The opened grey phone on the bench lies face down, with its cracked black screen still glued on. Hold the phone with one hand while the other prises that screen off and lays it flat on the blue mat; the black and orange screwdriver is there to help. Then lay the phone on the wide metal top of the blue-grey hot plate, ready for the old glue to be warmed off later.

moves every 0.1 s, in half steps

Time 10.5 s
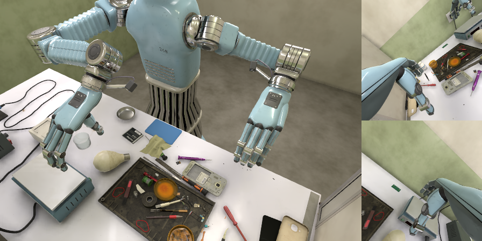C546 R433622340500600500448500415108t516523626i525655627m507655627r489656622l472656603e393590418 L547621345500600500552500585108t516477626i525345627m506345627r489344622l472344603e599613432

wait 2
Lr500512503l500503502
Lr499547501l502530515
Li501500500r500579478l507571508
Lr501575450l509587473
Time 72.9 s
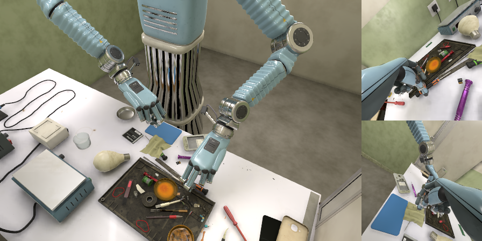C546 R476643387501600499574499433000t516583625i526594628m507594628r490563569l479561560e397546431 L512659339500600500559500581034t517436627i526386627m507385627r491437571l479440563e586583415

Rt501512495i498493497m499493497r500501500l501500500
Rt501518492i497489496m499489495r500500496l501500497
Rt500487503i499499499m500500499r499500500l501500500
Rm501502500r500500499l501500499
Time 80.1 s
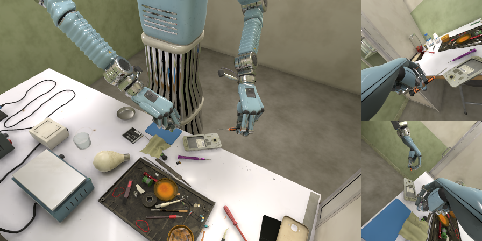C546 R489647383497600500593503462000t516577624i525591627m507591626r491565556l477563549e408548424 L558655391487599493484505599006t516421626i525399627m507398627r490436558l478438551e576581496

R549512487500466503500t499495502m500503501r500500503l501499503 L560520568500468506500
R548512486500466506500t500503499i499498499m500498499r500499506l501498505 L537532545500478503500
R548512486500466506500t501511496i498493498m499493497l501499504 L517542523500488500500
R548512486501468504500t501514494i498491497m499492496r500500501l500500501 L504548507t502485494i498511496m499511495
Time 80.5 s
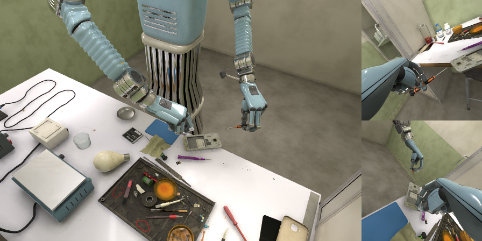C546 R500650381493600500599507488000t516580623i525589626m506589626r491564561l478562554e420554420 L565663399486599491470505595006t516421626i525399627m507398627r490436558l478438551e564581505

R547512487500468503500r500501498l500501498e564538490 L496548501500498500500
R542514489500470503500t501505498i499497499m500498499r500500497l500501497e566540496 L490542499
R537518491500476503500t501500500i499500500m500500501r500500497l500501497e565542500 L487532496
R527522493500482503500t500496502i500502501m500503502r500500497l500501497e555542507 L484518493
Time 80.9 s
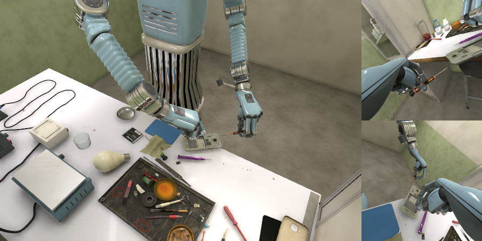C546 R508653378491600499599509509000t516580623i525590626m506589626r491564558l477563551e434563419 L563671399486599490470505595006t516421626i525399627m506399627r490436558l478438551e558587502

R516528496499490501500t499493502i501504501m500504502r500501497l500501497e542542511 L482504493
R506532497499496501500r500500501l501499501e533540515 L486498497
R501532499t500499500i500500499m500501500r500499505l501498504e525538517 L494498500
R500532500t501508497i499495498m500496497r500499506l501498505e525536517 L500500500
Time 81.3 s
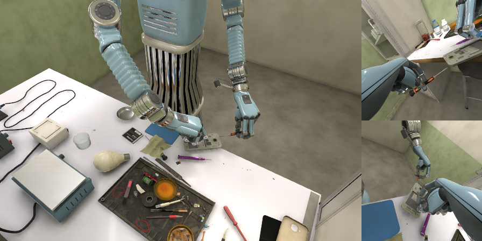C546 R510660378491600498599509512000t516575625i525592627m506592627r491564559l478562552e442572422 L561671398486599490470505595006t516421626i525399627m506399627r490436558l478438551e556589502

R501530501t502514494i498491497m500492496r500500503l501500502e527530516
R500520500i498493498r500501499l500501499e517518508
R500506500t501507497i498496499m500496499r500500497l500501497
Rt500502499i499499499m500499500r499500497l500501497
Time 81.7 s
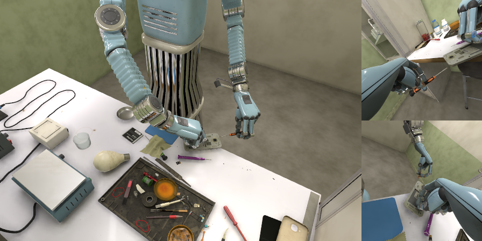C546 R510663378491600498599510512000t516581623i525589626m506588625r491564559l478562551e446576424 L561671398486599490470505595006t516421626i525399627m506399627r490436558l478438551e557589502

Rt500498501i500501500m500502501r499500497l500501497
Rt499494502i501503501m500504502r499500497l500501497
R499506499t499493502i501503501r500501499l500500499
R497512500i501502501r500500503l501499503
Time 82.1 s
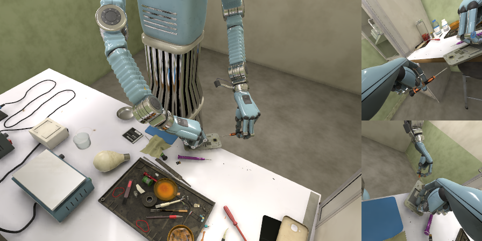C546 R510664377491600498599510512000t516575624i525592627m507592627r491564556l477563549e446576424 L561671398486599490470505595006t516421626i525399627m506399627r490436558l478438551e557589502

R499512501t500502499i500499499m500499499r501500505l501498505
R499516501t501508498i499495499m499495498l501499504
R499522501t501509497i498495498r500500501l500500501
R499526501t501507498r500501498l500501498
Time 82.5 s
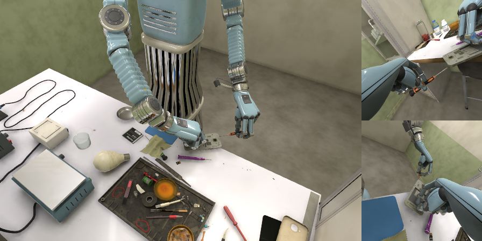C546 R509664377490599498599510511000t516578624i525590626m506588626r491564560l478562553e449577425 L560671398486599490470505595006t516421626i525399627m506399627r490436558l478438551e557589502

R500528503t501505498i499495499m500497499r499501497
R501526504
Rl501500499
R500524506t500506498r499500499
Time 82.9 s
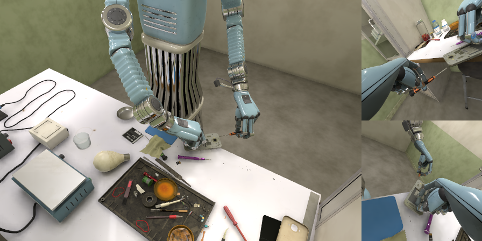C546 R509664377489599498599511512000t517577624i526590627m506587626r491565558l478563551e451577425 L561671398486599490470505595006t516421626i525399627m506399627r490436558l478438551e556589502

hold
hold
hold
R497524506
hold
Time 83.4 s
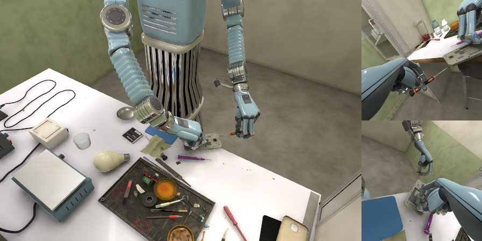C546 R509664377489599498599511512000t517577625i526589627m506587625r490565557l478562551e450576425 L561671398486599490470505595006t516421626i525399627m506399627r490436558l478438551e556589502

hold
R499524504
hold
hold
L499500496
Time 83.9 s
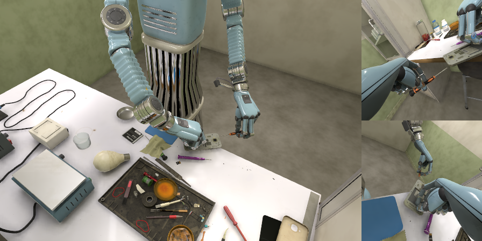C546 R509664377489599498599511512000t517577625i526589627m506587625r490565557l478562551e450577425 L561671398486599490470505595006t516421626i525399627m506399627r490436558l478438551e557589502

L496498496
L494498497
L497498497
hold
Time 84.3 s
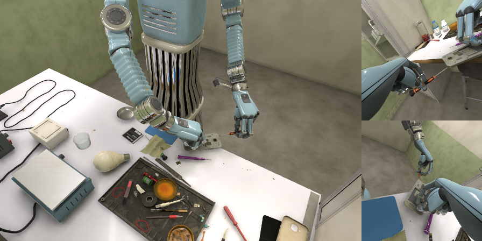C546 R509664377489599498599511512000t517577625i526589627m506587625r490565557l478562551e450577425 L559670398486599490470505595006t516421626i525399627m506399627r490436558l478438551e556589502

hold
L500502497
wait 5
L503502494
hold
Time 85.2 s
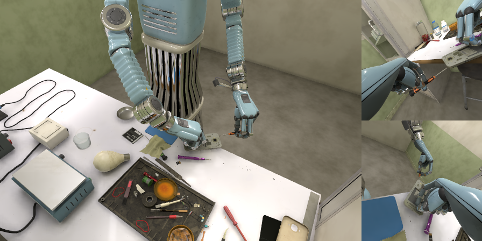C546 R509664377489599498599511512000t517577625i526589627m506587625r490565557l478562551e450577425 L559670398486599490470505595006t516421626i525399627m506399627r490436558l478438551e556589502

hold
hold
L500502497
L499502499
L497502497
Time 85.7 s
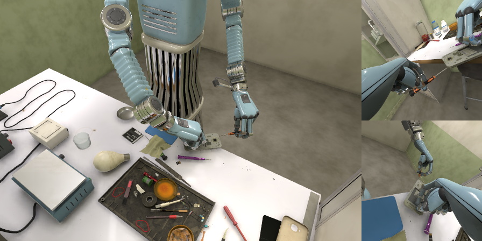C546 R509664377489599498599511512000t517577625i526589627m506587625r490565557l478562551e450577425 L559670398486599490470505595006t516421626i525399627m506399627r490436558l478438551e556589502

hold
hold
L500502497
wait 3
L501500499
hold
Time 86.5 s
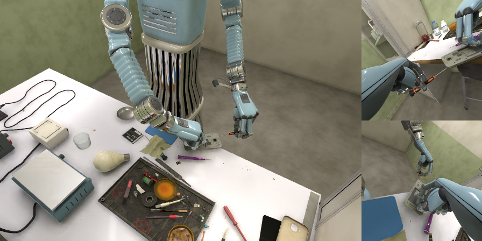C546 R509664377489599498599511512000t517577625i526589627m506587625r490565557l478562551e450577425 L559670398486599490470505595006t516421626i525399627m506399627r490436558l478438551e555589502

L503500497
L501500496
Lt501485494i498512496m500510497
L500500497
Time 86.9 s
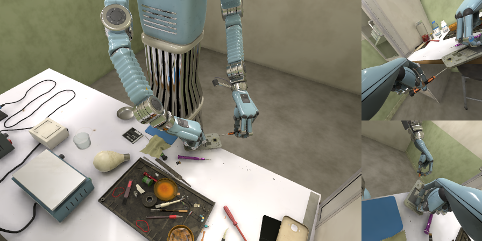C546 R509664377489599498599511512000t517577625i526589627m506587625r490565557l478562551e450577425 L559670398486599490470505595006t516421626i525399627m506399627r490436558l478438551e556589502

hold
hold
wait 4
L499502496
hold
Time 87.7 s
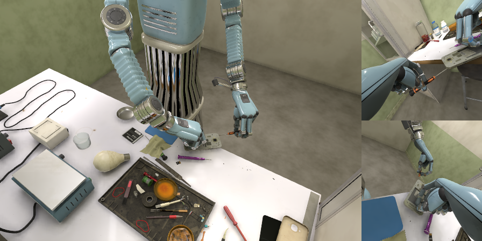C546 R509664377489599498599511512000t517577625i526589627m506587625r490565557l478562551e450577425 L558670398486599490470505595006t516421626i525399627m506399627r490436558l478438551e555589502

L499502496
L499502496
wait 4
L496496496503500494500
L496490496506500486500e496500501
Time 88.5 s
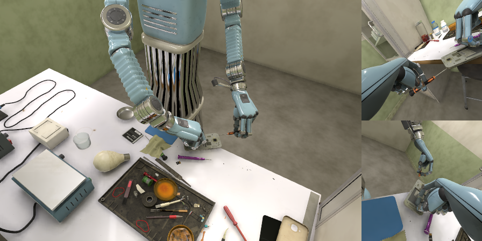C546 R509664377489599498599511512000t517577625i526589627m506587625r490565557l478562551e450577425 L558669398488599491470505595006t515421626i525399627m506399627r490436558l478438551e554589503

L494486494506502483500
L494486494506502483500
L493486496507500484500e492504500
L493486493507500484500e497504497
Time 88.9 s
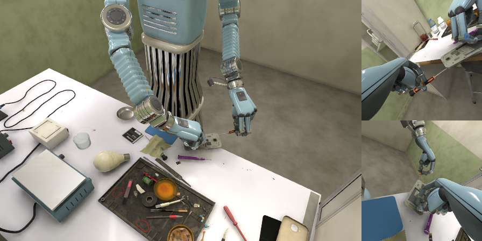C546 R509664377489599498599511512000t517577625i526589627m506587625r490565557l478562551e450577425 L558666398501600496470504595006t515421626i525399627m506399627r490436558l478438551e553589503

L493486493506500483500e499504496
L492486494506500483500e497506494
L490488493506502483500e497506494
L490488493506502483500e499506493
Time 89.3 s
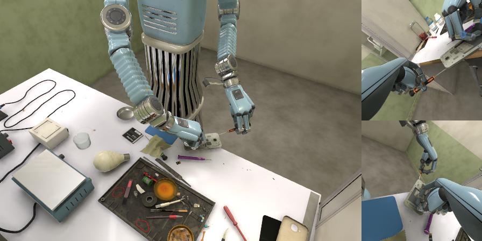C546 R509664377489599498599511512000t517577625i526589627m506587625r490565557l478562551e450577425 L558663398514599501471503596006t515421626i525399627m506399627r490436558l478438551e553590502

L489486492506502483500e499510490
L489486492506500483500e500512489
L487488490506500483500e500512486
L487488490506502483500e500512486
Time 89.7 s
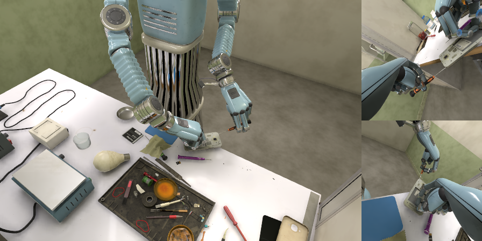C546 R509664377489599498599511512000t517576625i526589627m506587625r490565557l478562551e450576425 L557660397527596505471503596006t515422626i525400627m506399627r490436558l478438551e552592500

L484488490507502484500e499514484
L484488490507502484500e499514484
Le500510489
L494498494501500496500
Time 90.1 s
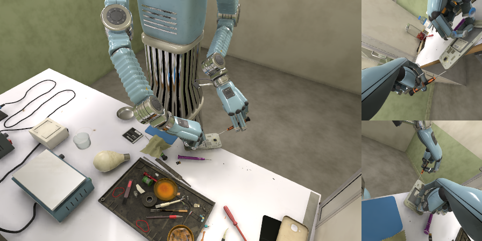C546 R510664377489599498599511511000t517577625i526590627m506586625r490565557l478562551e450577425 L555658396537593509472502596006t515422626i525400627m506399627r490436558l478438551e552595498

R497524506i498495498
hold
L501502496t503485494m500511496
R497526506
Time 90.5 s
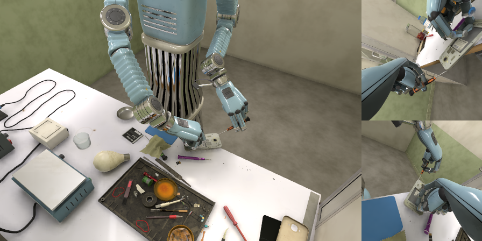C546 R510664377489599498599511512000t517577625i525590627m506586625r490565557l478562551e450577425 L555658396538592509471502596006t515422626i525400627m507399627r490436558l478438551e552595497

hold
hold
L504502499e514496497
L508502500e525492494
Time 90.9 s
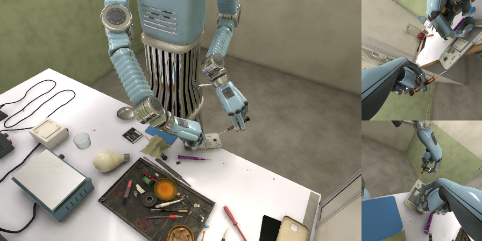C546 R510664377489599498599511512000t517577625i525590627m506586625r490565557l478562551e450577425 L555658397538592509471503596006t516422626i525400627m507399627r490436558l478438551e553595497

L511502500e527492496
L513504501500500503500e530490496
L517508500499500513500e547482496
L520514500494502523500e562470494
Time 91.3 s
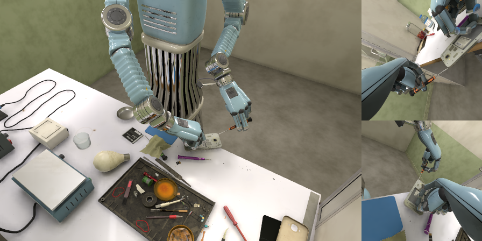C546 R510664377489599498599511512000t517577625i525590627m506586625r490565557l478562551e451577425 L558659397532595507472502596006t516422626i525400627m507399627r490436558l478438551e560592496

L520518497493502527500e564466493
L518520499493502527500e548470494
L516522496492502528500
L514522497492502528500
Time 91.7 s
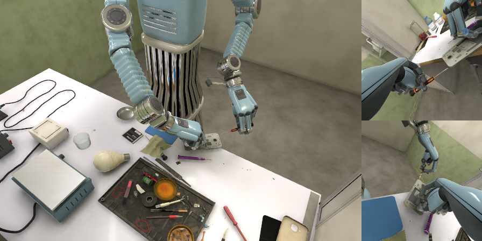C546 R510664377489599498599511512000t517577625i525590627m506586625r490565557l478562551e450577425 L560663397511599501473503596006t516422626i525400627m507399627r490436558l478438551e571586496

L514522497493502527500
L510522496493502527500
L508522494492500528500
L507524496492500528500
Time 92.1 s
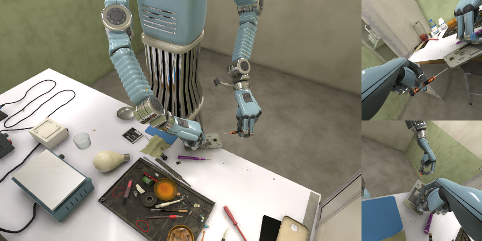C546 R510664377489599498599511512000t517577625i525590627m506586625r490565557l478562551e450577425 L561668397490599494473503596006t516422626i525400627m507399627r490436558l478438551e573583496

L506524494493502527500
L504522493493502524500
L503514494496500516500t504485494i499510496
L500506497
